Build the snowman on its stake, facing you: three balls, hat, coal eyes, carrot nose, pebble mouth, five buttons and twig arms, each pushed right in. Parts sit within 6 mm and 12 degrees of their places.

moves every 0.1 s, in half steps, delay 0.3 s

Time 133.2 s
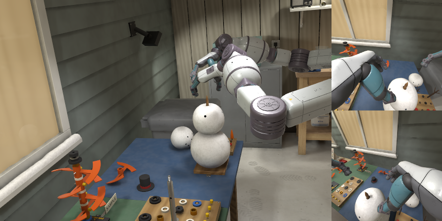C519 R541617709495584446401503514090t521502654i530613655m506613654e678609731 L537617657501584555600497502090t521497654i530387654m506387654e572607518

B548510483
B557511479
B563513476
B567513475
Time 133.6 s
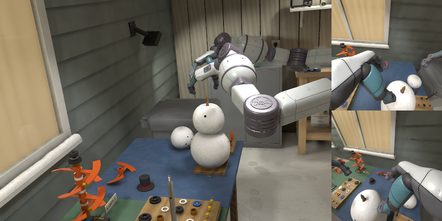C519 R536616718493584447401502517090t521502654i530613655m506613654e671609738 L531616666502583555600497500090t521497654i530387654m506387654e558607529

B568513476
B566512476
B561512478
B554511480
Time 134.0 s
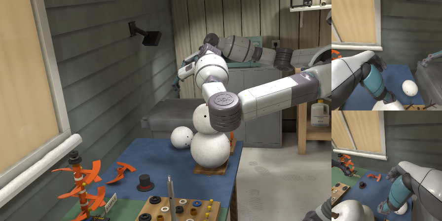C519 R520617743490584447403503523090t521502654i530613655m506613654e657609754 L512617691506584554600497493090t521497654i530387654m506387654e530607553

B545509484
B534507487
B521504492
B509502496
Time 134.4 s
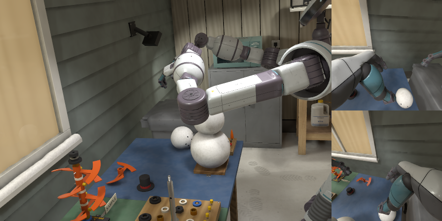C519 R507618767487584447404503529090t521502654i530613655m506613654e646609768 L496618716510584554599496487090t521497654i530387654m506387654e508607575

hold
hold
hold
hold
